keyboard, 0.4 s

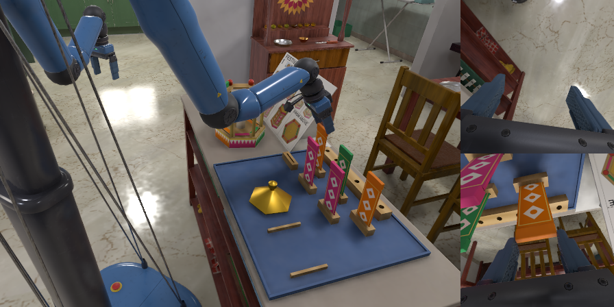R 334 522 928, 46 88 14, -29 0 96, 59. L -501 494 1259, 0 100 0, -87 0 49, 94. Base. Camera 1535, 2 57 82, 100 -3 0

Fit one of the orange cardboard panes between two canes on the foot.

R> a4 r53 w5 x5
